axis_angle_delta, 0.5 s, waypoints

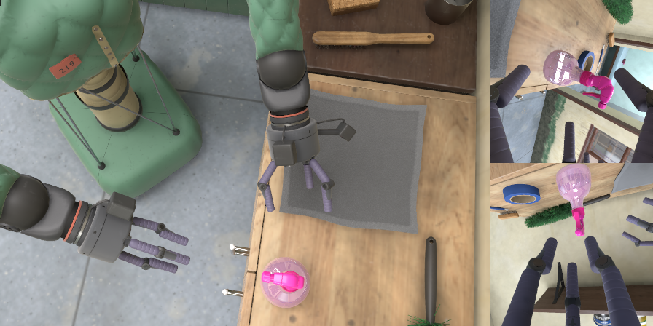R 679 -69 187, 72 53 -44, -68 65 -34, 40. L 730 156 145, 75 -32 -58, 66 28 70, 102. Camera 777 -17 922, -21 17 -96, 60 80 1

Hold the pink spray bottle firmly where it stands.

right position: 3.7 2.0 -2.8; rotation: 0.30 -0.88 0.36 29.5
left position: 3.8 -3.6 -3.6; rotation: 0.04 -0.89 -0.46 32.5
